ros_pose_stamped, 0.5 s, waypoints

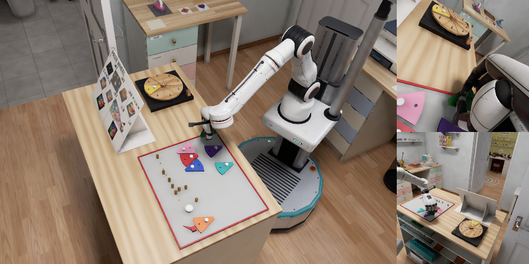R 507 -218 62, -2 -1 -100, -66 -75 2, 1, tips 24 49 154, 27 78 156, 9 64 89, -14 61 79, -31 60 72. Base. Camera 1360 394 1267, -52 -40 -75, -65 75 5
pose: {position: {x: 0.5075, y: -0.2184, z: 0.0617}, orientation: {x: 0.935, y: -0.355, z: -0.007, w: 0.009}}
gripper: {position: 0.0013}
thumb: {thumb_x: 0.0243, thumb_y: 0.0486, thumb_z: 0.1539}
index: {index_x: 0.0269, index_y: 0.0785, index_z: 0.1559}
middle: {middle_x: 0.0095, middle_y: 0.0640, middle_z: 0.0890}
ring: {ring_x: -0.0142, ring_y: 0.0608, ring_z: 0.0793}
little: {little_x: -0.0312, little_y: 0.0596, little_z: 0.0724}
base: {forward: 0.0000, left: 0.0000, turn_left: 0.000}

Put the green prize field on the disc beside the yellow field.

pose: {position: {x: 0.4821, y: -0.3456, z: 0.0828}, orientation: {x: 0.998, y: -0.061, z: 0.000, w: 0.016}}
gripper: {position: 0.0000}
thumb: {thumb_x: 0.0259, thumb_y: 0.0577, thumb_z: 0.1501}
index: {index_x: 0.0282, index_y: 0.0697, index_z: 0.1514}
middle: {middle_x: 0.0095, middle_y: 0.0640, middle_z: 0.0889}
ring: {ring_x: -0.0147, ring_y: 0.0606, ring_z: 0.0792}
little: {little_x: -0.0304, little_y: 0.0591, little_z: 0.0726}
